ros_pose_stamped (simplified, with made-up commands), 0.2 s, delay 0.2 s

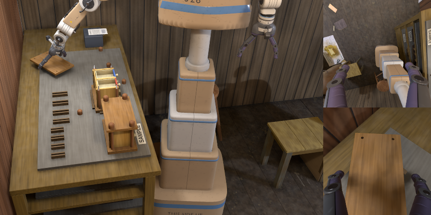R -112 -786 52, -31 -39 -87, -78 62 0, 126, tips 0 -84 141, 0 86 140. L 359 195 418, 0 0 -100, 0 -100 0, 126, tips 0 75 146, 0 -74 147. Base. Camera 1759 -211 1205, -79 2 -61, -1 100 4
right_pose: {position: {x: -0.1121, y: -0.7859, z: 0.0523}, orientation: {x: 0.419, y: -0.870, z: 0.112, w: 0.234}}
right_gripper: {position: 0.1261}
right_thumb: {thumb_x: 0.0000, thumb_y: -0.0835, thumb_z: 0.1409}
right_index: {index_x: 0.0000, index_y: 0.0860, index_z: 0.1397}
left_pose: {position: {x: 0.3593, y: 0.1950, z: 0.4185}, orientation: {x: -1.000, y: 0.000, z: 0.001, w: 0.000}}
left_gripper: {position: 0.1261}
left_thumb: {thumb_x: 0.0000, thumb_y: 0.0746, thumb_z: 0.1460}
left_index: {index_x: 0.0000, index_y: -0.0741, index_z: 0.1465}
base: {forward: 0.0000, left: 0.0000, turn_left: 0.000}

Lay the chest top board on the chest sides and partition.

right_pose: {position: {x: -0.1125, y: -0.7874, z: 0.0488}, orientation: {x: 0.419, y: -0.870, z: 0.114, w: 0.235}}
right_thumb: {thumb_x: 0.0000, thumb_y: -0.0758, thumb_z: 0.1442}
right_index: {index_x: 0.0000, index_y: 0.0705, index_z: 0.1466}
